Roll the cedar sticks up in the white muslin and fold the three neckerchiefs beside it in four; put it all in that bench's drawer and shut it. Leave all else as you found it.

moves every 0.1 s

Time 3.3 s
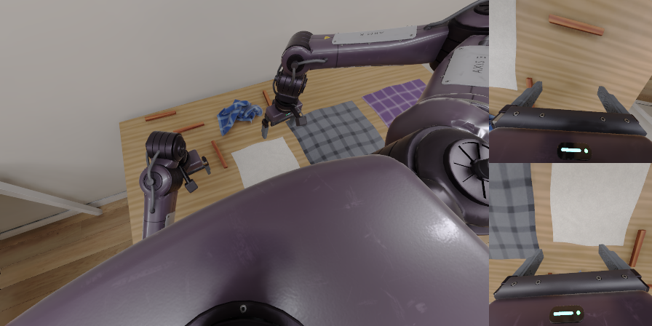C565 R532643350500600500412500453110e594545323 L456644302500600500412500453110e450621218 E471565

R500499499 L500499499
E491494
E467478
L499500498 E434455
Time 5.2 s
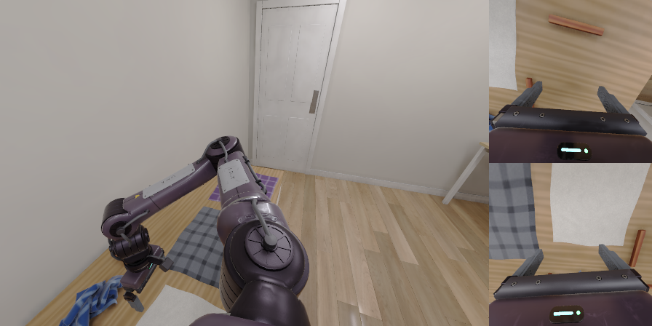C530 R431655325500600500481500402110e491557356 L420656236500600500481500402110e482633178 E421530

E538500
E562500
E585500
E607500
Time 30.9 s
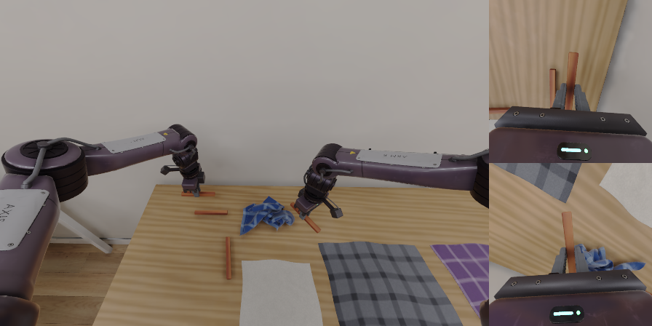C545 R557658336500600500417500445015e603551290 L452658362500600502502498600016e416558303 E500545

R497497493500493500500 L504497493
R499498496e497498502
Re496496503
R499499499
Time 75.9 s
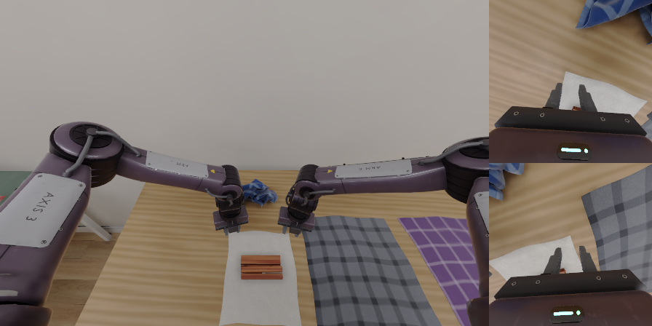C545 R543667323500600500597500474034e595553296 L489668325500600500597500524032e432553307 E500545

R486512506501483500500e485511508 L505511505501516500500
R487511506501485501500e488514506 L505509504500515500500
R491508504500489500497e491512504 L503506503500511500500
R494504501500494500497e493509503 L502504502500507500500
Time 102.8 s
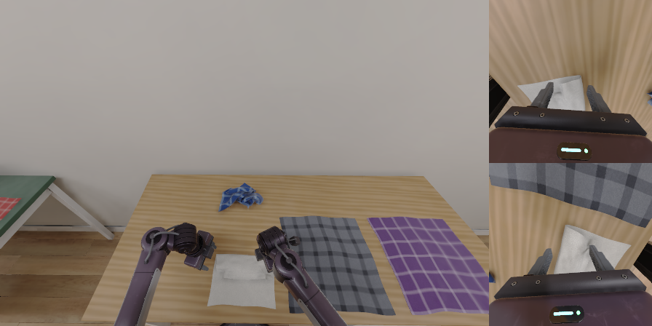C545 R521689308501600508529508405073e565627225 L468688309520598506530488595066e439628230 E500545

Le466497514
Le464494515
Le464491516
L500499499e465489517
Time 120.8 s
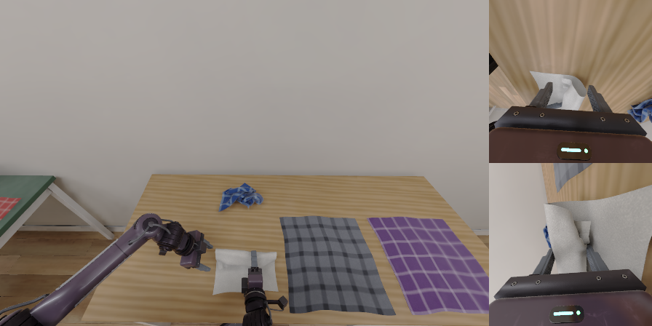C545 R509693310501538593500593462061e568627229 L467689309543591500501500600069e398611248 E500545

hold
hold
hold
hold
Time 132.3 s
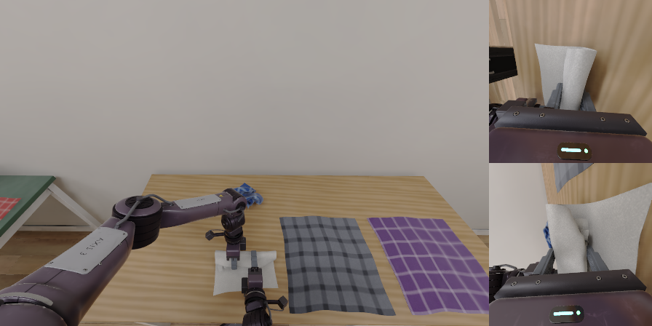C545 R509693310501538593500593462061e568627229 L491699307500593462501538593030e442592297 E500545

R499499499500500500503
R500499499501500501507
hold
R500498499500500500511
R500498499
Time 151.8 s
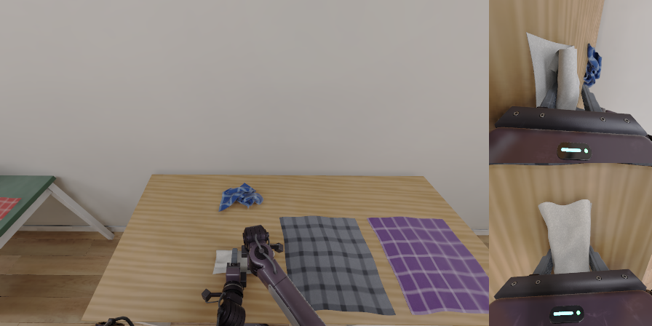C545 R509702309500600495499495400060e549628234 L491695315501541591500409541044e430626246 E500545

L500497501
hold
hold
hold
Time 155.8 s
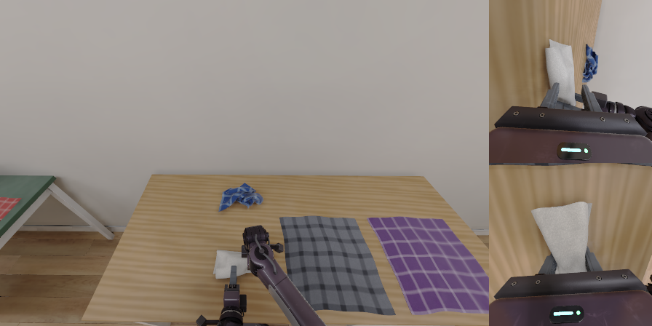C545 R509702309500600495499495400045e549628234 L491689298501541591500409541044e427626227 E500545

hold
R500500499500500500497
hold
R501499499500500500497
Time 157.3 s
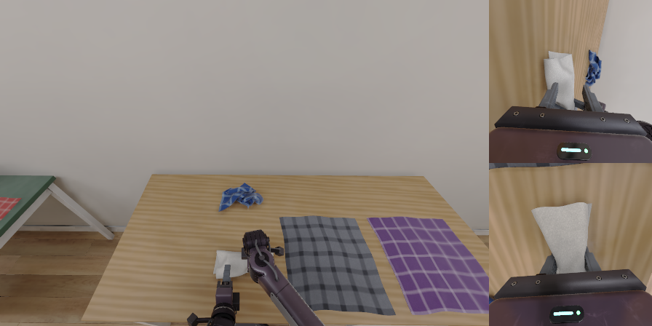C545 R509701309500600503499503400044e552628231 L485686297500549587500413549047e417622223 E500545

R500497500510500500500 L483488500490500500507e476490499
R501497500509500500500 L487489501489500500500e480491502
R501496501509500500500 L490490502489500500503
R500497500509500500497 L492490504489500500500
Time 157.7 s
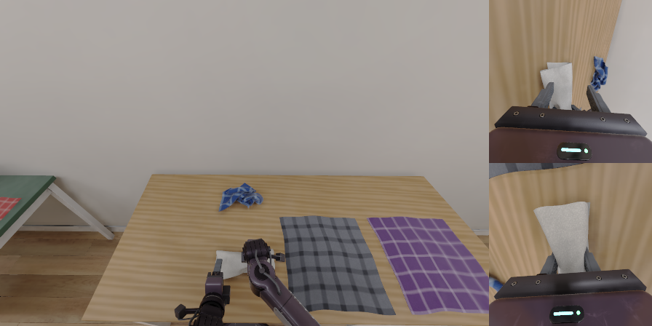C545 R509700310500598519499519402043e557628228 L478681297501565576500424565065e408618224 E500545

R501497500508500500500 L493490503489500500503
R501496500508500500497 L494492503489500500500
R500496500509500500500 L495493504489500500503
R500497500509500500500 L498494506490500500500
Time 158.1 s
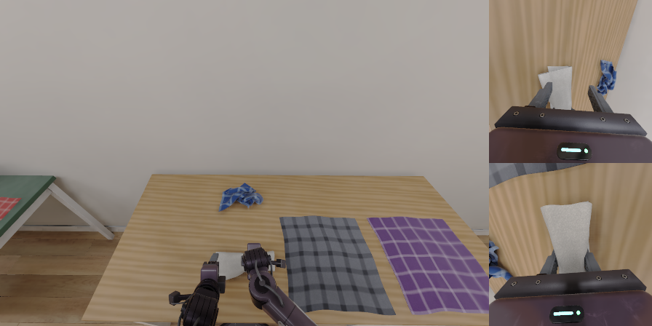C545 R509699310501595530499530405043e562627226 L475678299501576565500435576071e404616226 E500545

R500497500508500501500 L499495506490500500503
R501497500508500501500 L500496505489500500500
R501497500509500500500 L500495506489500500500
R501497500509500500500 L500495506489500500500
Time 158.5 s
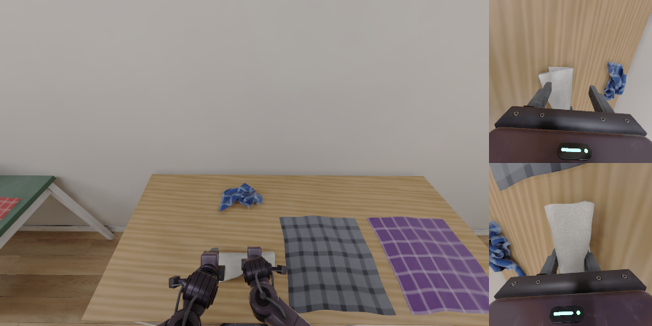C545 R509697311500590544499544410043e566627224 L475675302501586550501450586074e404616228 E500545

R500496500509500500500 L501496505489500500504
R500496500509500500500 L501498504489500500500
R501497500508500500500 L501499504489500500500
R501498499508500500500 L501499504489500500500
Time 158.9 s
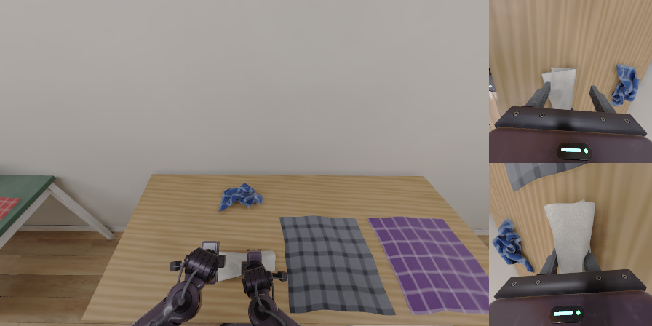C545 R509696311500583555499555417043e568626223 L475675305501594535501465594078e413620222 E500545

R501497500509500500500 L501499504489500500500
R500497500509500500500 L501500505489500500500
R500497500508500500500 L501500505490500500503
R500497500508500500500 L501500505490500500500
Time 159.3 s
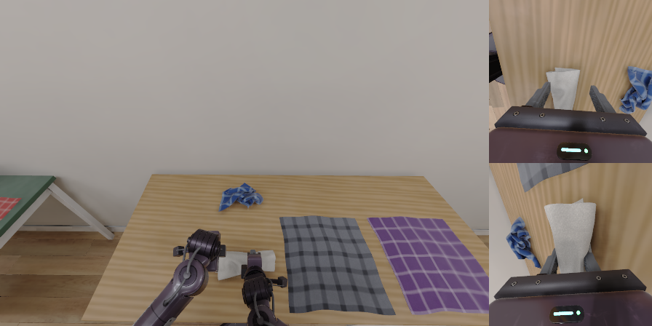C545 R509695312500575566499566425043e569626222 L475675307501598518501482598078e426625222 E500545

R500497499509500500500 L502500505489500500500
R500498499509500500500 L503501504489500501500
R501498500509500500500 L503501505489499501500
R500497500509500500500 L502501505489499500500
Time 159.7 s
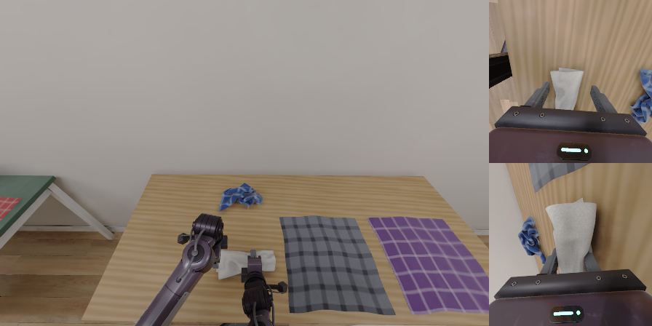C545 R509694312501566575499575434043e569626221 L476675310500600501500499600081e436627229 E500545

R500497500509500500500 L503502505490500500500
R500497499509500500500 L504503504490500500500
R500497499510500500500 L504503504489500500500
R500498499510500500500 L505504505489500500500
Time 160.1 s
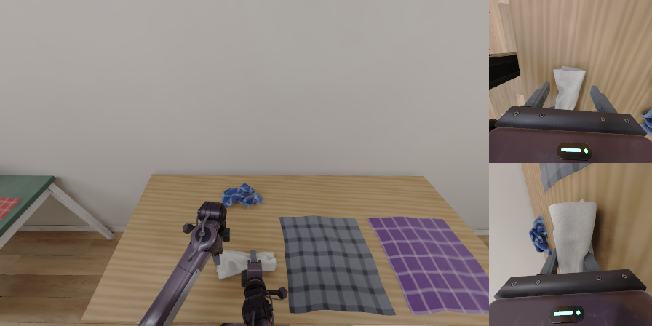C545 R509693312501554584500584446043e568626221 L477677312500599484500516599081e444628238 E500545

R500498500509500500500 L507506505489500500500
R499498500509500500500 L507507504489500500500
R500497500509500500500 L507507504490500500500
R500498499508500500500 L505505503492500500500
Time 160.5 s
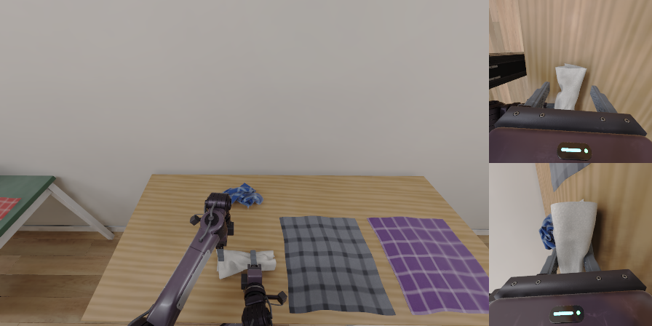C545 R509693312501542591500591458043e566626221 L480680314500595468500532595081e451626247 E500545

R500498499506500500500 L504503501495500500500
L502502500497500500500
hold
hold
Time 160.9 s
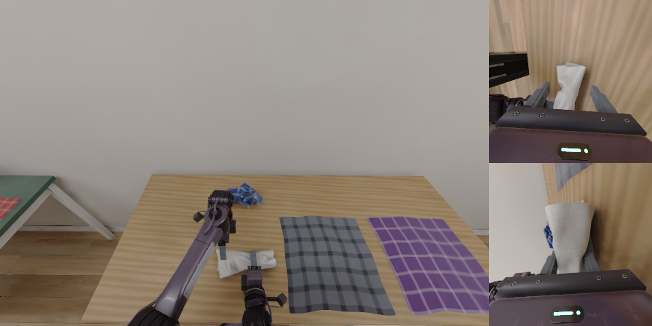C545 R509692312501537593500593463042e564626221 L481681315500592462501538592081e453625251 E500545

hold
R500500499
hold
hold
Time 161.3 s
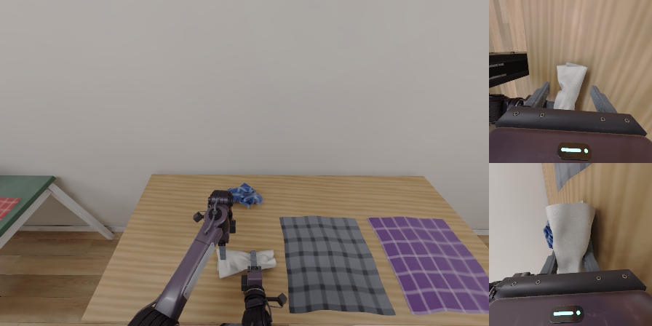C545 R509692312501538593500593462042e564626221 L481681315500593462501538593081e453625251 E500545

hold
hold
hold
hold
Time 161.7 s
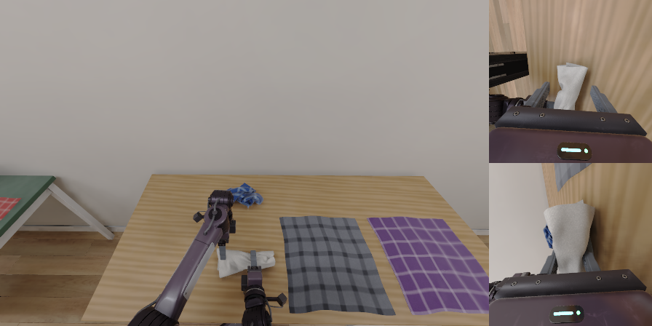C545 R509692312501538593500593462042e564626221 L481681315500593462500538593081e453625251 E500545

hold
hold
hold
hold
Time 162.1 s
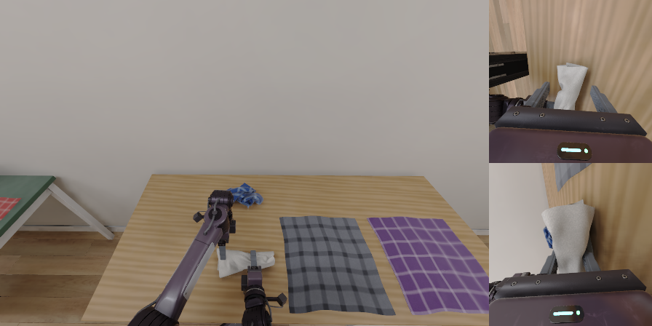C545 R509692312501538593500593462042e564626221 L481681315500593462500538593081e453625251 E500545

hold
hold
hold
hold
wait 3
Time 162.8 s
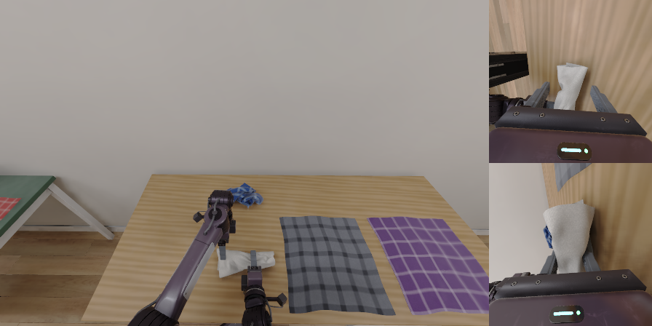C545 R509692312501538593500593462042e564626221 L481681315500593462500538593081e453625251 E500545

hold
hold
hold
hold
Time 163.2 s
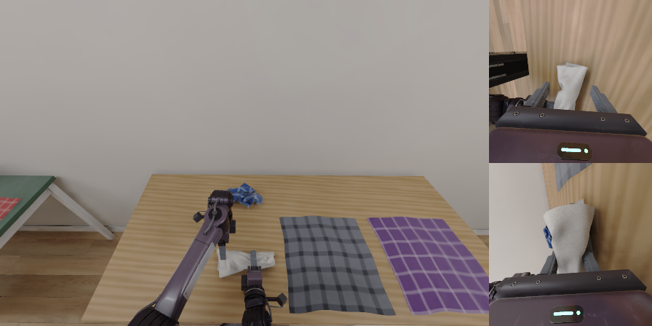C545 R509692312501538593500593462042e564626221 L481681315500593462500538593081e453625251 E500545

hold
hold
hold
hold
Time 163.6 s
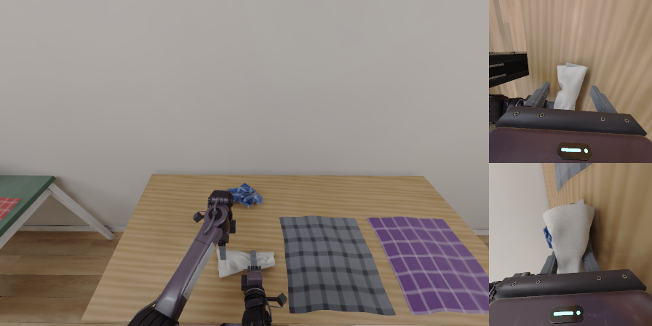C545 R509692312501538593500593462042e564626221 L481681315500593462500538593081e453625251 E500545

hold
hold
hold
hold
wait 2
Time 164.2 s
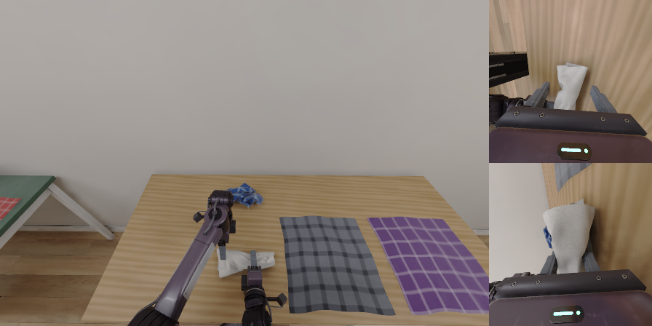C545 R509692312501538593500593462042e564626221 L481681315500593462500538593081e453625251 E500545

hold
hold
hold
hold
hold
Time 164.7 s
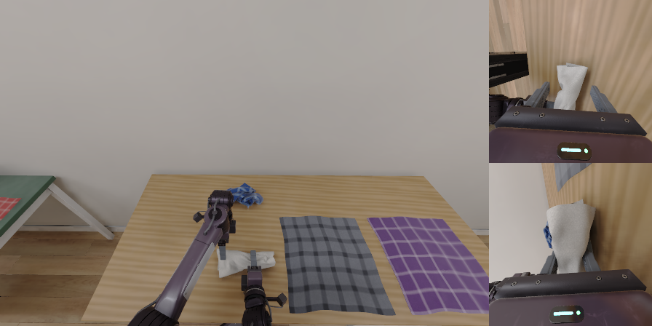C545 R509692312501538593500593462042e564626221 L481681315500593462500538593081e453625251 E500545

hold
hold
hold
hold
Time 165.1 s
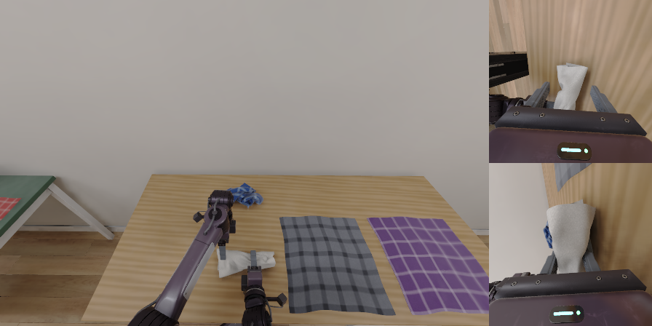C545 R509692312501538593500593462042e564626221 L481681315500593462500538593081e453625251 E500545

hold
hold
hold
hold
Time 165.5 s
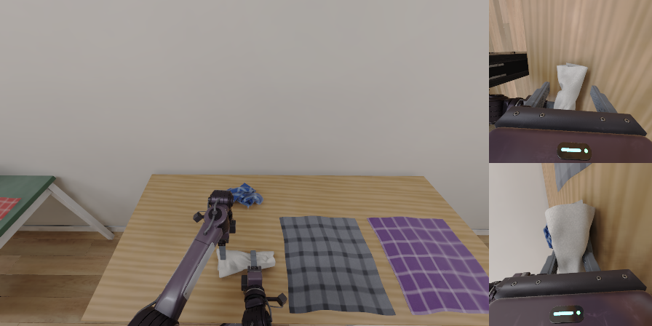C545 R509692312501538593500593462042e564626221 L481681315500593462500538593081e453625251 E500545

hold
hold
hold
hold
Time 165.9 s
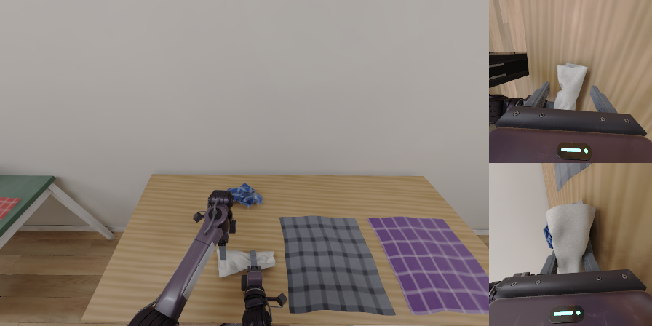C545 R509692312501538593500593462042e564626221 L481681315500593462500538593081e453625251 E500545

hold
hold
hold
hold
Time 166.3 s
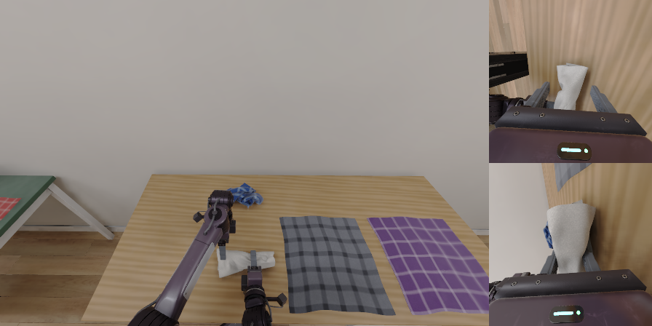C545 R509692312501538593500593462042e564626221 L481681315500593462500538593081e453625251 E500545

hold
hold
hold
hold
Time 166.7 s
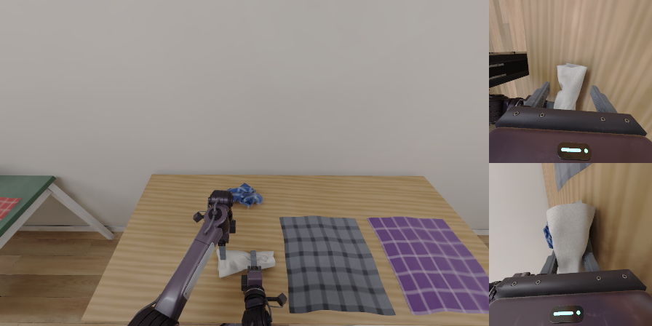C545 R509692312501538593500593462042e564626221 L481681315500593462500538593081e453625251 E500545

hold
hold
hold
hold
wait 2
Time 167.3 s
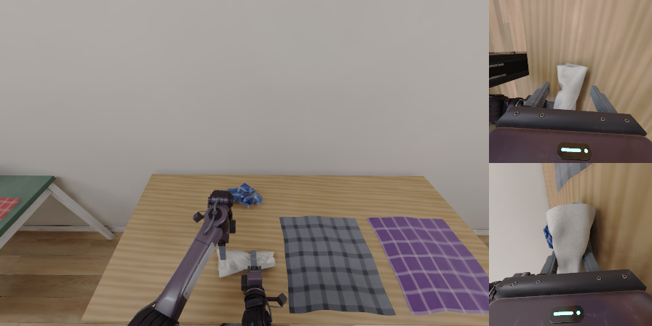C545 R509692312501538593500593462042e564626221 L481681315500593462500538593081e453625251 E500545

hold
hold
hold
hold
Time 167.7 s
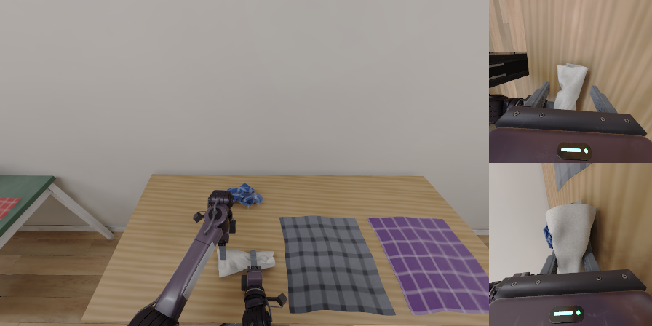C545 R509692312501538593500593462042e564626221 L481681315500593462500538593081e453625251 E500545

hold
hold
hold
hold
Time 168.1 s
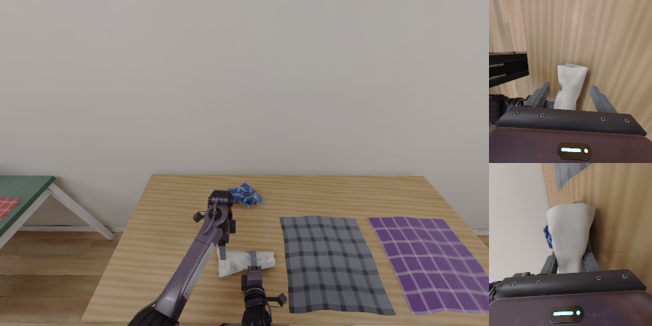C545 R509692312501538593500593462042e564626221 L481681315500593462500538593081e453625251 E500545

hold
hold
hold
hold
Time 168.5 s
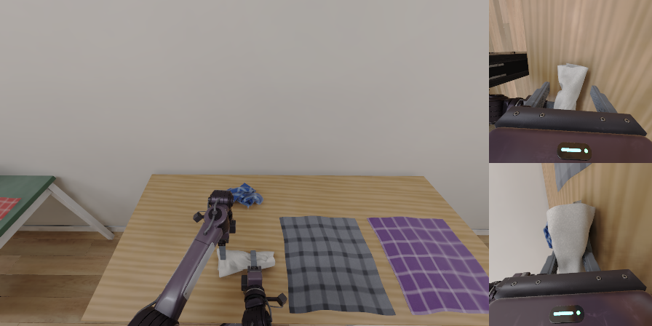C545 R509692312501538593500593462042e564626221 L481681315500593462500538593081e453625251 E500545

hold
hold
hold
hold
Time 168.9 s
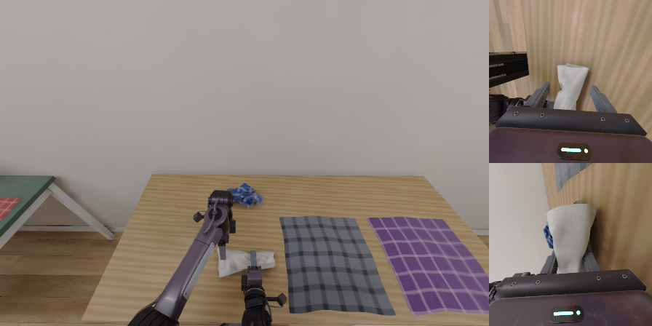C545 R509692312501538593500593462042e564626221 L481681315500593462500538593081e453625251 E500545

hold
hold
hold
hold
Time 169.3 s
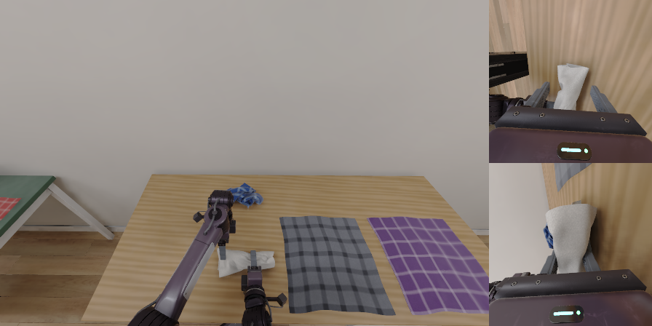C545 R509692312501538593500593462042e564626221 L481681315500593462500538593081e453625251 E500545

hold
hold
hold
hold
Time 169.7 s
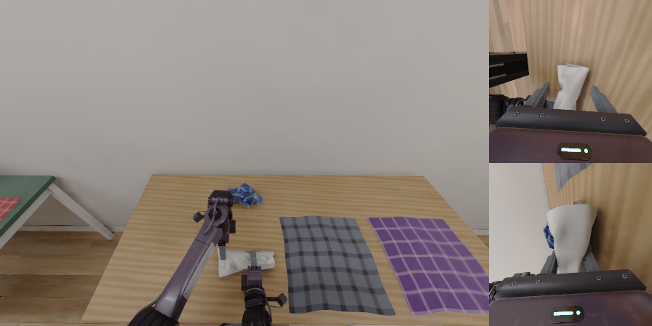C545 R509692312501538593500593462042e564626221 L481681315500593462500538593081e453625251 E500545

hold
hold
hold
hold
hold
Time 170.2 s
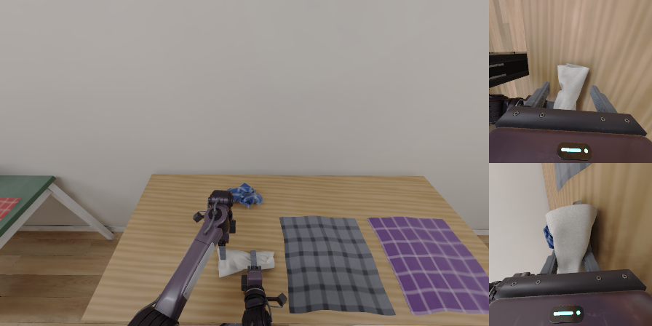C545 R509692312501538593500593462042e564626221 L481681315500593462500538593081e453625251 E500545

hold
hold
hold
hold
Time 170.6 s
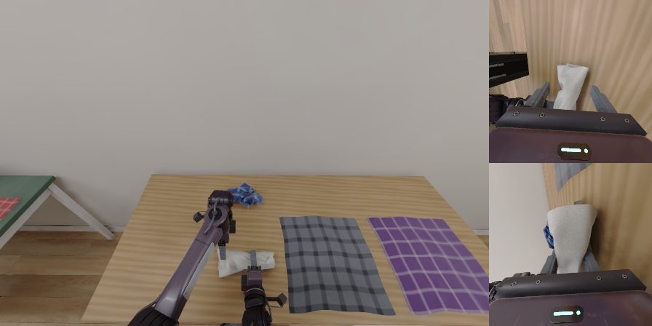C545 R509692312501538593500593462042e564626221 L481681315500593462500538593081e453625251 E500545

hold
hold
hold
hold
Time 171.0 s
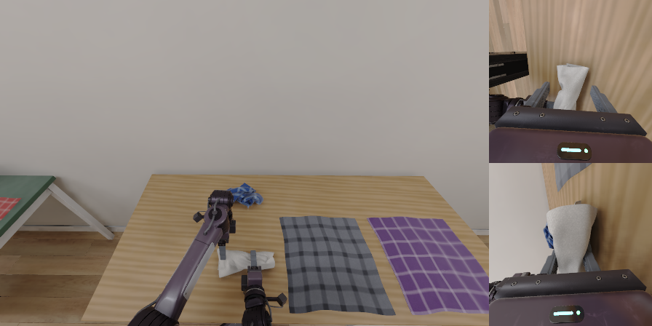C545 R509692312501538593500593462042e564626221 L481681315500593462500538593081e453625251 E500545

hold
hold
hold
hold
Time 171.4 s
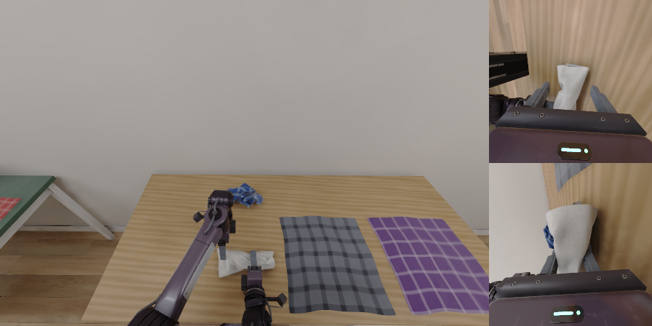C545 R509692312501538593500593462042e564626221 L481681315500593462500538593081e453625251 E500545

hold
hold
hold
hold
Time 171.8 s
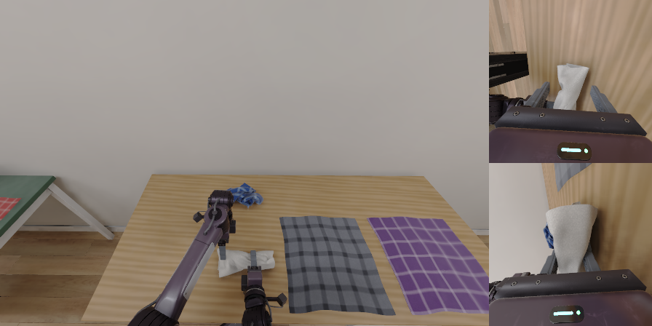C545 R509692312501538593500593462042e564626221 L481681315500593462500538593081e453625251 E500545

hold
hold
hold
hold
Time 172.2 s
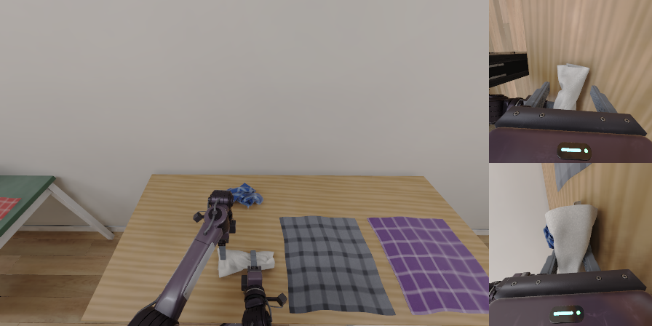C545 R509692312501538593500593462042e564626221 L481681315500593462500538593081e453625251 E500545

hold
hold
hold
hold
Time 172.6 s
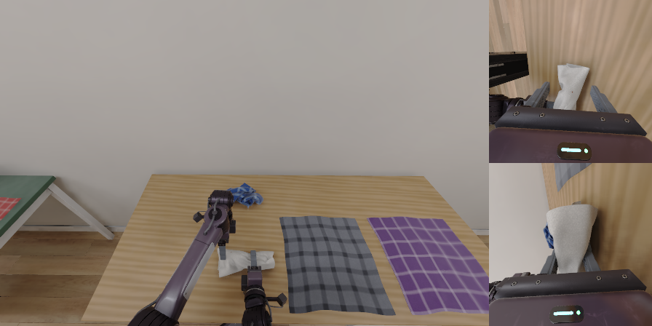C545 R509692312501538593500593462042e564626221 L481681315500593462500538593081e453625251 E500545

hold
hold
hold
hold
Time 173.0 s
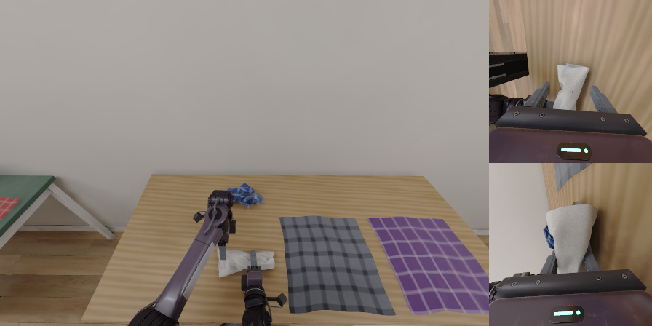C545 R509692312501538593500593462042e564626221 L481681315500593462500538593081e453625251 E500545

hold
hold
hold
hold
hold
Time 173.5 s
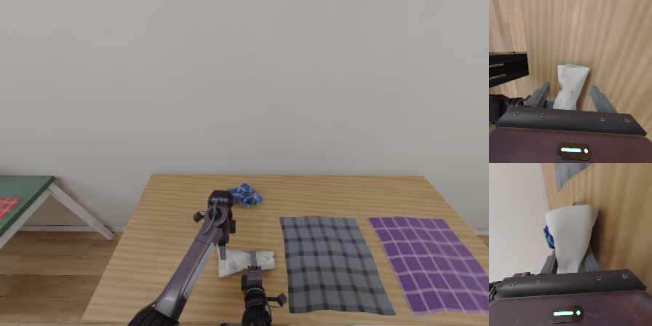C545 R509692312501538593500593462042e564626221 L481681315500593462500538593081e453625251 E500545

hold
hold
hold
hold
